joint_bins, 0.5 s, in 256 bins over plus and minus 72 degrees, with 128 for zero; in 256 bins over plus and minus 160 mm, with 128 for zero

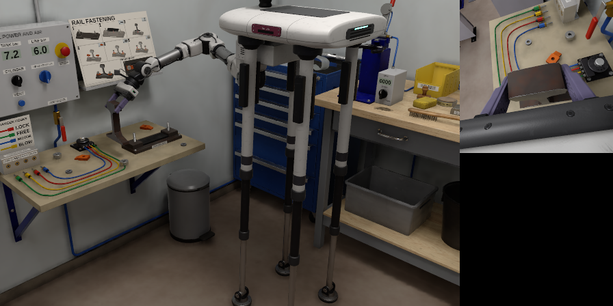R joints 18 105 -99 107 -78 27 1, 654 445 221, 6 76 -65, 100 -7 0, 73. Torso joints 590. Base. Camera -1085 1505 880, 63 -66 -41, -72 -69 0

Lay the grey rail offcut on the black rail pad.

138 139 138 151 72 145 215 146 129 128 128 128
